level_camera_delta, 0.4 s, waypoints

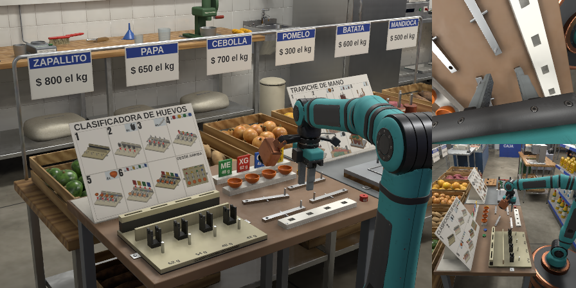R 274 694 1673, -1 100 0, 35 0 -94, 42. Camera 767, 0 32 95, 100 0 0

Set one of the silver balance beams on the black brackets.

R565522544500472499500
